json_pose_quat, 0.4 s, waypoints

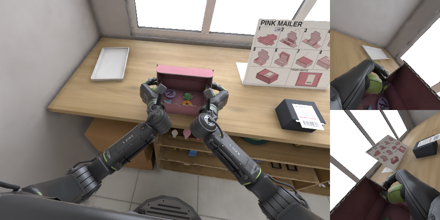R 574 -106 923, 91 32 -26, 33 -94 2, 0, tips 17 41 124, 23 55 126, 8 55 124, -10 43 56, -22 42 51. L 572 109 919, 92 -29 -27, -30 -95 -1, 0, tips 17 -41 124, 25 -55 125, 6 -54 125, -10 -43 56, -22 -42 51. Base. Head 8 53. Camera 92 11 1373, 60 8 -80, 14 -99 0
{"right": {"position": [0.574, -0.106, 0.923], "rotation": [0.096, -0.781, -0.138, -0.601], "gripper": 0.000, "thumb": [0.017, 0.041, 0.124], "index": [0.023, 0.055, 0.126], "middle": [0.008, 0.055, 0.124], "ring": [-0.010, 0.043, 0.056], "little": [-0.022, 0.042, 0.051]}, "left": {"position": [0.572, 0.109, 0.919], "rotation": [0.087, 0.787, -0.125, 0.598], "gripper": 0.000, "thumb": [0.017, -0.041, 0.124], "index": [0.025, -0.055, 0.125], "middle": [0.006, -0.054, 0.125], "ring": [-0.010, -0.043, 0.056], "little": [-0.022, -0.042, 0.051]}, "base": [0.000, 0.000, 0.000], "head": [0.141, 0.924]}

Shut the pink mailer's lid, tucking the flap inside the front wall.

{"right": {"position": [0.571, -0.100, 0.911], "rotation": [0.108, -0.774, -0.142, -0.608], "thumb": [0.021, 0.070, 0.110], "index": [0.019, 0.035, 0.116], "middle": [0.005, 0.042, 0.118], "little": [-0.021, 0.041, 0.052]}, "left": {"position": [0.569, 0.102, 0.909], "rotation": [0.099, 0.778, -0.132, 0.607], "thumb": [0.019, -0.069, 0.110], "index": [0.021, -0.040, 0.119], "middle": [0.005, -0.039, 0.116], "ring": [-0.010, -0.043, 0.055], "little": [-0.021, -0.041, 0.052]}, "head": [0.143, 0.922]}
